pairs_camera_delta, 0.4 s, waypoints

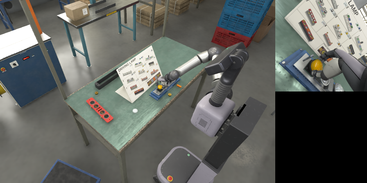R 182 -42 1453, -1 67 74, -74 -50 44, 32, tips 13 16 105, 20 60 105, 6 61 105, -9 36 47. Base. Camera 1915, 1 -68 -74

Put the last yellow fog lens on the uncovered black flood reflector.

position x=+0 y=+1 z=+1 rotation rx=-0.2 ry=+0.1 rz=-0.1 grip=+2 thumb thumb_x=+0 thumb_y=-2 thumb_z=+0 index index_x=+0 index_y=+2 index_z=+0 middle middle_x=+0 middle_y=+1 middle_z=+0 ring ring_x=+0 ring_y=+0 ring_z=+0 | base forward=+0 left=+0 turn_left=+0.0
